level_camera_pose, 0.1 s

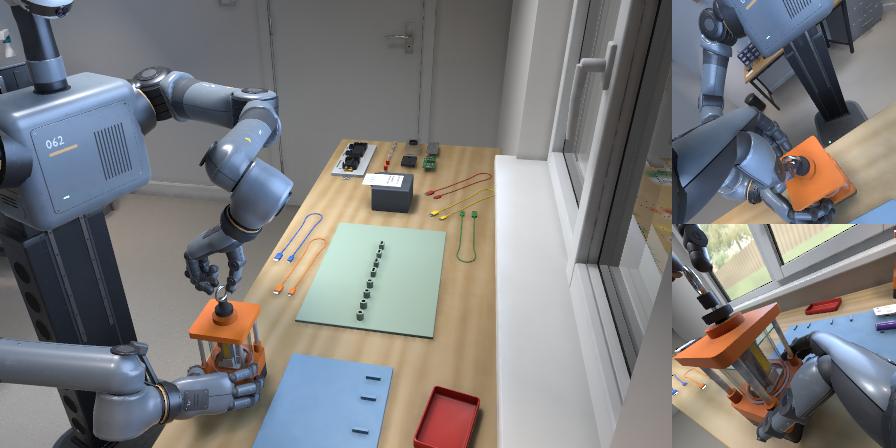R -219 735 759, 10 50 86, 99 1 -12, 94, tips 17 -13 122, 28 93 124, 6 101 125, -17 101 122. L -214 558 788, 1 100 1, 97 -1 -23, 17, tips 17 -30 123, 25 -63 124, 6 -64 125, -13 -40 66. Base. Camera 797, -2 49 87, 100 3 0
R445684440510550586599501488094t500500500i500500500m500500500r500500500 L447640447501600501597499477017t500500500i500500500m500500500r500500500 B500500500

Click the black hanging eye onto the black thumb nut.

R445684440510550586599501488096t500490495i501511500m500510497r499510497 L447640447501600501597500477017m500499499r500500499
